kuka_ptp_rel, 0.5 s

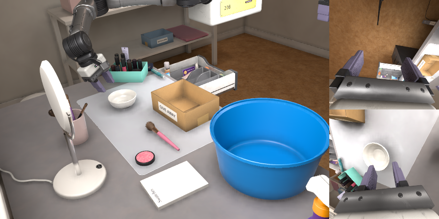R joints 89 125 -100 96 110 -84 128, 133 -679 853, 10 34 -93, 36 -89 -29, 40. L joints 101 13 -86 83 100 -98 71, 537 -9 1035, 0 0 -100, 0 -100 0, 94. Torso joints 383. Camera 1161 -1017 1368, -75 41 -52, 53 84 -9

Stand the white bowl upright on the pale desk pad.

R: PTP_REL {A1 -1.43, A2 0.55, A3 4.30, A4 0.58, A5 1.03, A6 -2.86, A7 1.02}
